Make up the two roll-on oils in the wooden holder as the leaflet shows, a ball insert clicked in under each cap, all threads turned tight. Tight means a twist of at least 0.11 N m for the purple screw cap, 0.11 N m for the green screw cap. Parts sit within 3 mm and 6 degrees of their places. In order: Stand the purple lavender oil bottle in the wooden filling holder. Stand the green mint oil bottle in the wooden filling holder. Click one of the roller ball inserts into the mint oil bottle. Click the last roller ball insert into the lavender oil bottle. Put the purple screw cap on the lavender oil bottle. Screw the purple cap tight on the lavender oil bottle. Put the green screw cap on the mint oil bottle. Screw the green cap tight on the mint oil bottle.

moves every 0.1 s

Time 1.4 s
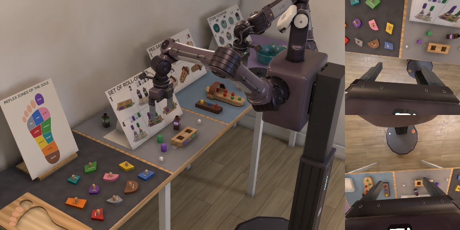C531 R568721713500600500446500416110e636638756 L482735649500600500554500584110e539655600

R502500500 L502499500
R502498500 L502497500
R502493500e498494499 L502493500e499494502
R502488500e498488500 L502488500e498488502
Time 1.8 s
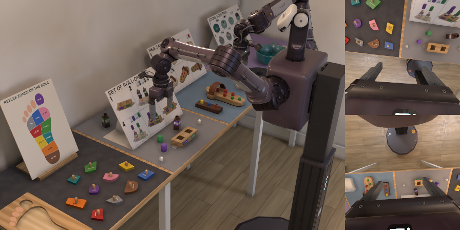C531 R568720713500600500446500416110e636637755 L482734649500600500554500584110e539654600

R502483501e498482500 L502482500e498483502
R502478501e499480499 L502478501e499480503
R501474500e501479498 L501473501e500478504
R502477500e500480498 L501476500e500479503
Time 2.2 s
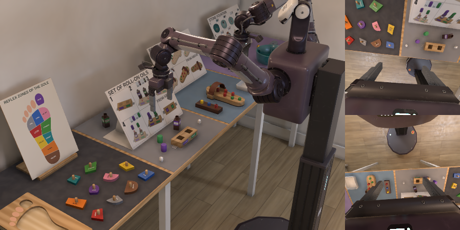C531 R568709713500600500446500416110e637629755 L482723649500600500554500584110e539645600

R502480500e498480499 L502479500e499480502
R501480500e498480500 L502480500e498480502
R501480500e498480500 L501479500e498480502
R502479501e499480500 L501479500e498480502
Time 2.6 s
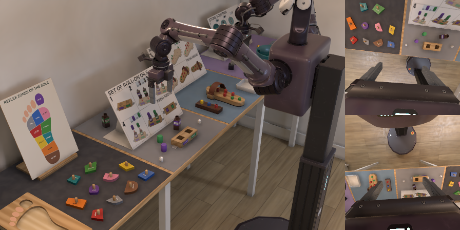C531 R568701713500600500446500416110e637620755 L482715649500600500554500584110e540636600

R502479501e499480500 L502479501e499480502
R502481500e498480500 L502480501e498480502
R502481500e498480500 L502480500e498480502
R502480500e498480499 L502479500e499480502
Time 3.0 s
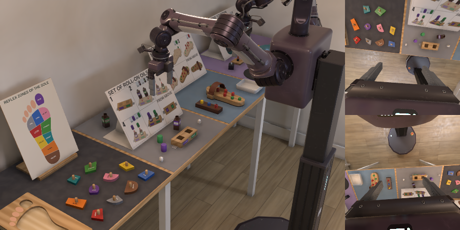C531 R568692713500600500446500416110e637611755 L482706649500600500554500584110e539627600

R502480500e498480499 L502479500e499480502
R502479500e498480500 L502479500e498480502
R502480501e498480500 L502480500e498480502
R502480501e498480500 L502480501e498480503
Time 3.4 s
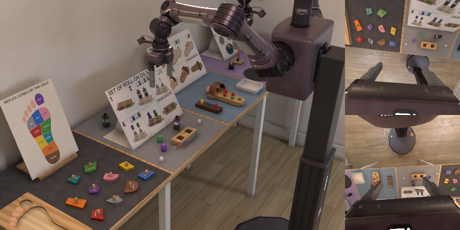C531 R568683713500600500446500416110e637602755 L482697649500600500554500584110e540618600

R502480500e498480499 L502479501e498480503
R502481500e497480500 L502480500e498481502
R502486500e495481501 L502485500e497483501
R502492500e496488501 L502492500e497489501
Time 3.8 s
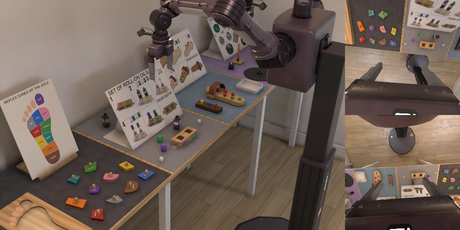C531 R568675713500600500446500416110e636593756 L482689649500600500554500584110e539610600

hold
hold
hold
hold
hold
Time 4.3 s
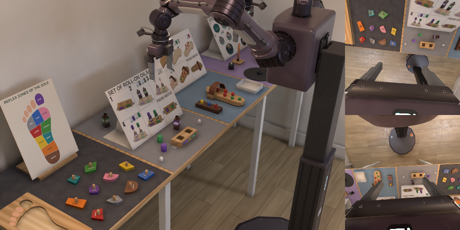C531 R568675713500600500446500416110e636592756 L482689649500600500554500584110e539609600

B501500500
B505502498
B513504496
L499500501 B521507494
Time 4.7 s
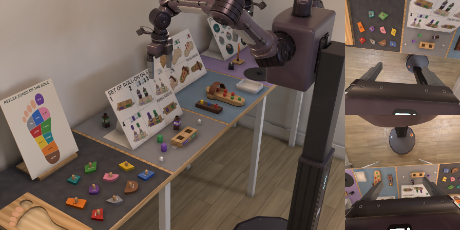C531 R567675714500600500445500416110e634592756 L481688650500600500555500584110e536609601

B527509492
B533511490
B538513489
B543514488
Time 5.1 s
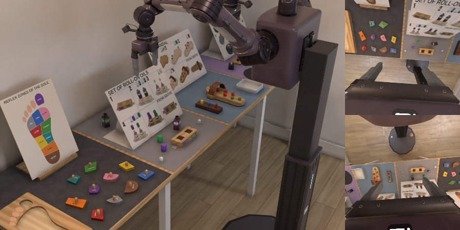C531 R555675719500600500443500418110e621592760 L467689658500600500557500582110e519609608

B545515487
B547515486
B548515485
B548515486
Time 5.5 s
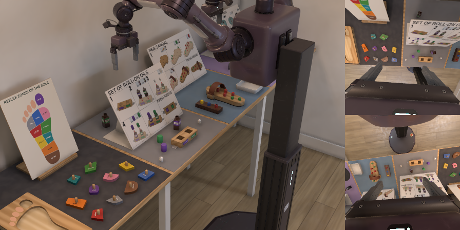C531 R534675729500600500440500420110e605592766 L443689672500600500561500579110e496609618

B546515486
B544514487
B540513488
B535512490
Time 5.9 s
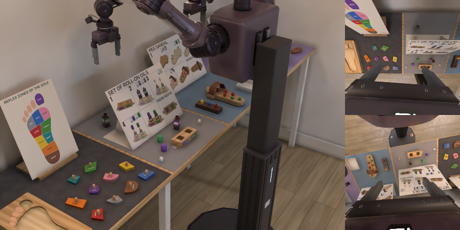C531 R516675739500600500436500423110e589592773 L423689685500600500564500577110e474609629

B529510491
B523507493
B516505495
B508503498
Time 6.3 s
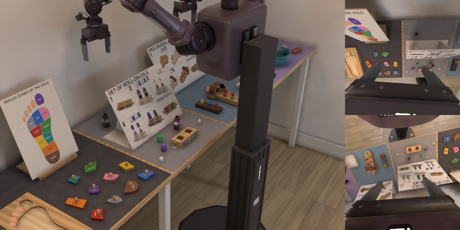C531 R506675744500600500435500424110e581592777 L412689693500600500566500575110e462609635

hold
hold
hold
hold
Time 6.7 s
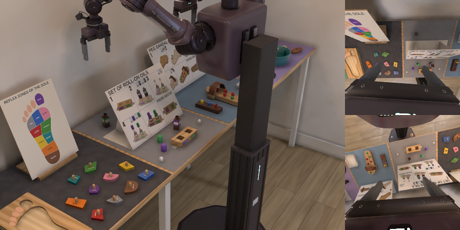C531 R507675743500600500435500424110e580592776 L413689692500600500566500575110e462609635

hold
hold
hold
hold
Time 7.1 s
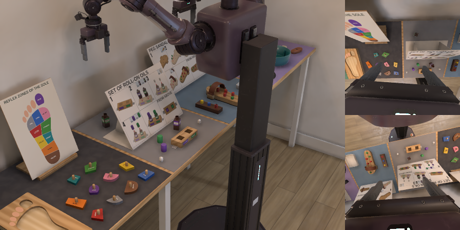C531 R506675744500600500435500424110e579592776 L412689693500600500566500575110e461609636

hold
hold
R502500500500502500500 L502499500
R501501501500505500460
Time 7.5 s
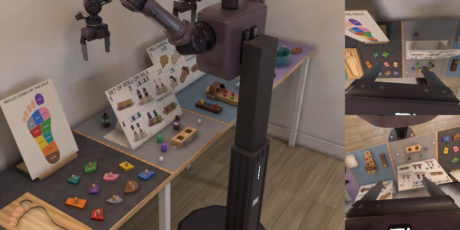C531 R507675744500600500434500425110e579592777 L412689693500600500566500575110e462609636

R500505500500512500460
R500512498500520500460
R500523496500529500460
R499534494501536501460
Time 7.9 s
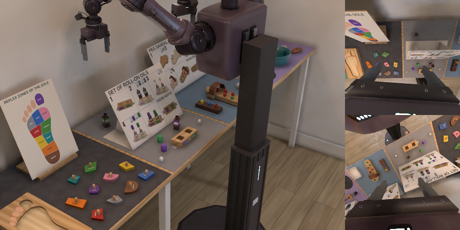C531 R506681743501600500414501448079e574594780 L412689693500600500566500575110e461609636

R498545493501540501467
R497552492501542501500e460518510
R497556491502542501500e456521505
R497558491502541500500e452525501
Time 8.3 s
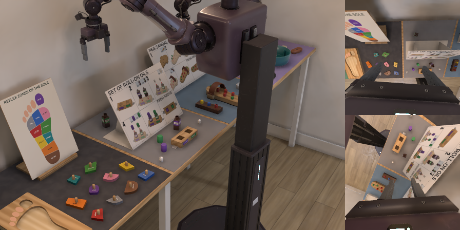C531 R504700740500600502400500501046e557602784 L412689693500600500566500575110e462609636

R497559491502541500500
R497558491503542500500
R498557492503542499500
R498557492502541498500
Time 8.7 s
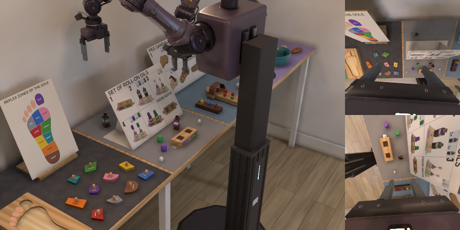C531 R502730735505600505425500567046e535618782 L412689693500600500566500575110e462609636

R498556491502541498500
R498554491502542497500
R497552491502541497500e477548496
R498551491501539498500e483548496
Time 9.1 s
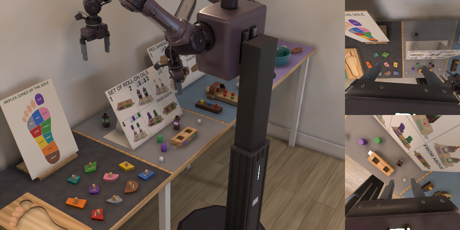C531 R500755731513599503480500598046e522640780 L412689693500600500566500575110e462609636

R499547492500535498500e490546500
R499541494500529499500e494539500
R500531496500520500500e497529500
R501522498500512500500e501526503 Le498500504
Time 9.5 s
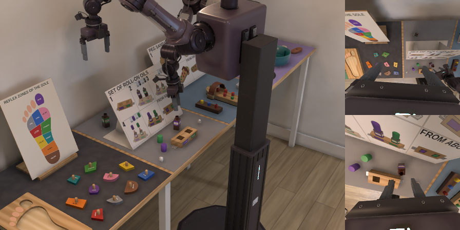C531 R499773728515599497524500597046e519657779 L412689693500600500566500575110e462609636

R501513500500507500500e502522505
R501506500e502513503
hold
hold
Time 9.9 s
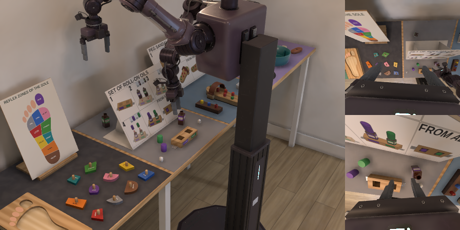C531 R499778728515599496530500595046e520663781 L412689693500600500566500575110e462609636

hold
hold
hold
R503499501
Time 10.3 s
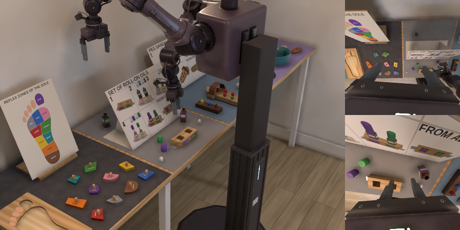C531 R499777728515599496530500595046e519663781 L412689693500600500566500575110e462609636

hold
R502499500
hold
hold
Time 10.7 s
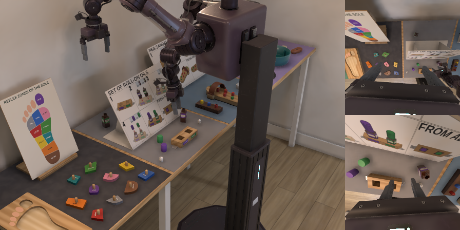C531 R499777728515599496530500596046e520663781 L412689693500600500566500575110e462609636

R502497500
R502494502
R504486508500498500500
R507481514499496500500
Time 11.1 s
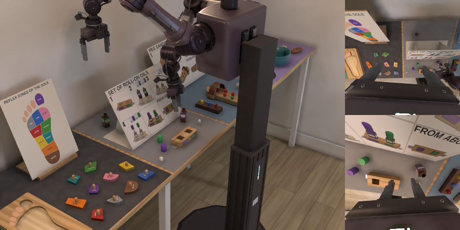C531 R500773731515599496528500596046e521661783 L412689693500600500566500575110e462609636

R511484524499495500500
R514492532500495500500
R514505532500495500500
R512517527500496500500
